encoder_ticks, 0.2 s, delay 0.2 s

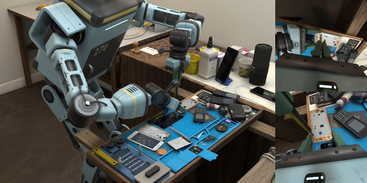R joints 77 33 -79 106 -120 38 -7, 460 27 781, 20 75 -64, 97 -26 0, 67. L joints 105 24 -82 109 80 -95 68, 438 52 887, 0 -2 -100, 27 96 -2, 6. Torso joints 398. Base. Camera 945 -1144 1535, -45 76 -47, 86 51 0
2923,2423,1154,3256,688,2477,1963,67,3244,2317,1115,3285,2963,967,2825,6,398,0,0,2048

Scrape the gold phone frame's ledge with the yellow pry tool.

2924,2421,1152,3254,691,2479,1962,57,3241,2432,1118,3307,2965,970,2735,0,398,0,0,2048
